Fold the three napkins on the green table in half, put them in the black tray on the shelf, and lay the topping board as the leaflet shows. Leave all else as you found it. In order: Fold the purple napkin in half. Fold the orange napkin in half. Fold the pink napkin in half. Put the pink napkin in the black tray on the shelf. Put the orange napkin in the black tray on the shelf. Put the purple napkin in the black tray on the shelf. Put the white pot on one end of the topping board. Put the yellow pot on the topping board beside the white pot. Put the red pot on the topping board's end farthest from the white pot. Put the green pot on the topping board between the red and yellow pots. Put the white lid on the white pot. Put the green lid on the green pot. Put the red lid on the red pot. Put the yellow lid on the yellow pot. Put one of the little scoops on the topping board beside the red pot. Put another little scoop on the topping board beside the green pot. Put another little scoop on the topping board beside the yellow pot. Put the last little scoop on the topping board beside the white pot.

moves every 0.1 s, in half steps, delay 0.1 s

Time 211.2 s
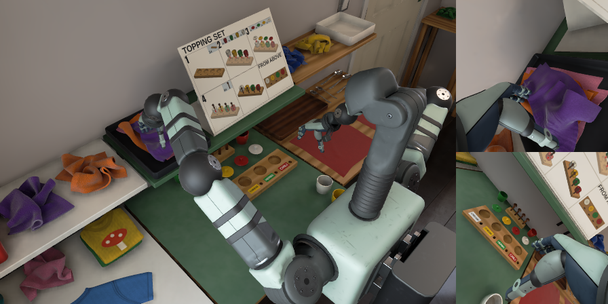C544 R570722494500600500432500573081t513489603i518587605m503590606r490591603e652667477 L444688466500600500555500417081t513511603i518410604m503410606r490410602e486644383

L528454473500486500500e515478489
L537454465500482500500e515470481
L543456462499478502500
L532468471500484500500
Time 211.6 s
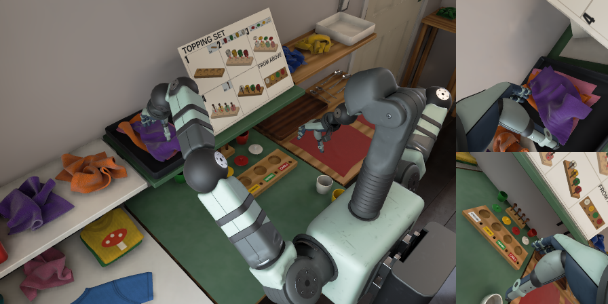C544 R570722494500600500432500573081t513489603i518587605m503590606r490591603e652667477 L449679461500600500563500422081t513511603i518411604m503410605r490410602e489638380

L513486485500494500500
hold
hold
hold
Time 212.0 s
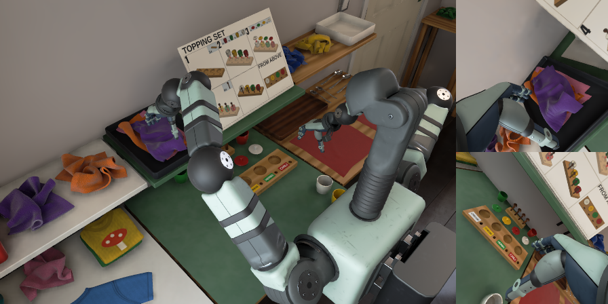C544 R570722494500600500432500573081t513489603i518587605m503590606r490591603e652667477 L453674458500600500569500427081t513511603i518411604m503410605r490410602e491635377

hold
R513518499500490500500m500499499r500499500 L526500469502500501500
R524538504500482500500i500501500m500499500 L546500444505500503500
R529548503500478500500t500501500 L551498433507500505500
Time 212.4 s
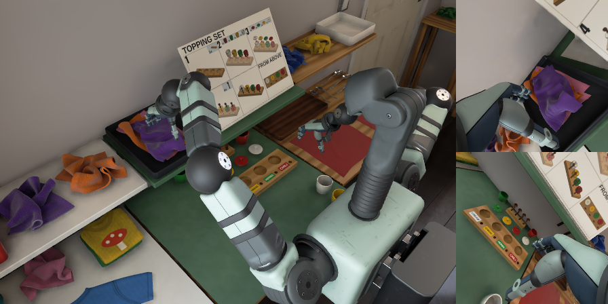C544 R571724495500600500430500571081t513489603i518587605m503590605r490590603e653670477 L455675456500600500568500427081t513511603i518411604m503410605r490410602e490634374

R528546502502478501500r500499500 L549498436507500505500
R525546505500480500500e529580479 L544502443507500505500
R524546507500482500500m500499500e528560473 L541504448504500505500
R525544505500482500500 L536504452504500505500
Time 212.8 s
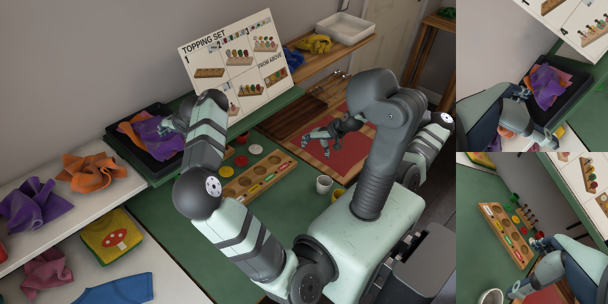C544 R577734496500600500419500559081t513491603i518588605m503589605r490589603e661690473 L465675443495600505568507427081t513511603i518411604m503410605r490410602e486631357

R527544504500484500500t500501500i500499500 L532504454505500503500
R522540503502484501500 L528502459505500503500
R520540502501486498500t500501501m500499500r500499500 L522504464505500503500t499499500i500501500m500501500
R520540502501488498500 L518506471505500503500
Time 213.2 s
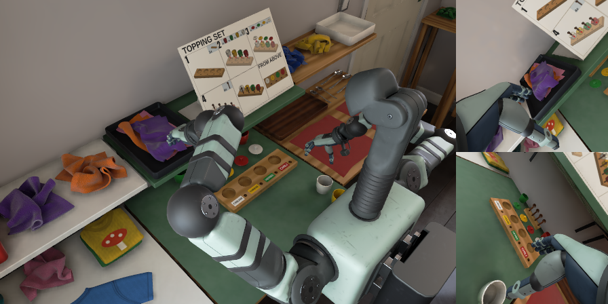C544 R582744498499600500412500548081t513491603i518587605m503588605r490589603e666700467 L472676435491599509568512428081t513511603i518411604m503410605r490410602e485631347

R520540502500488500500m500499500r500499500 L515512474505500503500i500501500m500501500r500501500
R520538502500488500500 L514518476504500505500
R520536502500488500500t500501500i500499500m500499500 L513522477504500505500t500499501i500501501m500502500r500502500
R519536501500490500500 L512530479505500503500m500501500r500501500
